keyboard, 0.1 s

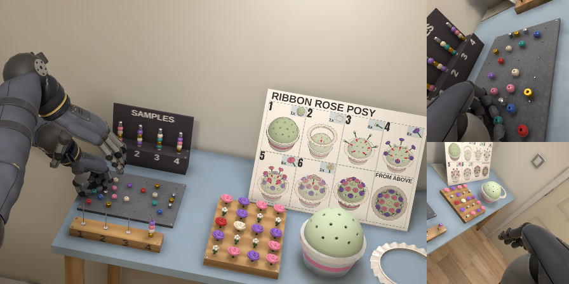R -150 800 1088, 0 100 0, 98 0 17, 96, tips 15 -12 123, 21 106 124, 4 106 125, -13 107 122, -28 104 102. L -181 1159 1440, 0 100 0, -82 1 -57, 3, tips 18 -33 106, 18 -59 107, 7 -44 72, -10 -40 63, -22 -40 57. Camera 1162, 6 56 83, 99 -11 0

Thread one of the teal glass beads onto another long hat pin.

L> d1 r10 s2 x3 little -1 0 -1
